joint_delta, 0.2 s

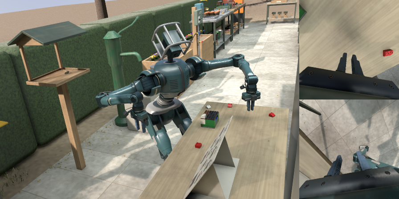R joints 116 114 -107 135 -92 102 -76, 235 -425 136, 1 0 -100, -99 -14 -1, 46. L joints 100 56 -109 96 -85 80 16, 478 306 99, -1 0 -100, 39 92 0, 16. Torso joints 299. Base. Camera 1502 -1143 917, -78 50 -38, 57 82 -10

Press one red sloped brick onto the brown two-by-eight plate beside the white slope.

L489499502440500499673500 B500500500
